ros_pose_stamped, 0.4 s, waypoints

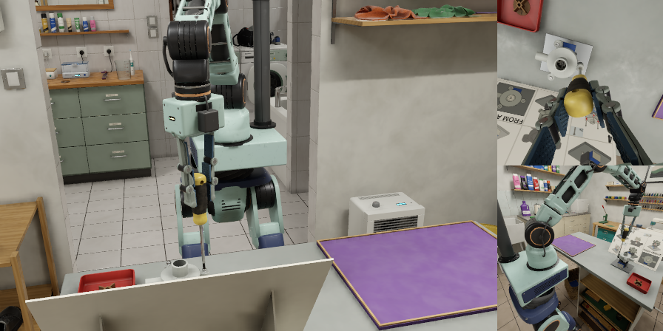R 590 -159 277, 0 0 -100, -49 87 0, 31. Base. Camera 1452 -252 636, -92 20 -34, 22 97 -2
pose: {position: {x: 0.5903, y: -0.1591, z: 0.2766}, orientation: {x: -0.255, y: 0.967, z: 0.002, w: 0.002}}
gripper: {position: 0.0306}
base: {forward: 0.0000, left: 0.0000, turn_left: 0.000}

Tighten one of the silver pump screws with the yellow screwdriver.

pose: {position: {x: 0.5901, y: -0.1584, z: 0.2812}, orientation: {x: -0.574, y: 0.819, z: 0.002, w: 0.002}}
gripper: {position: 0.0000}
base: {forward: -0.0001, left: 0.0000, turn_left: 0.000}
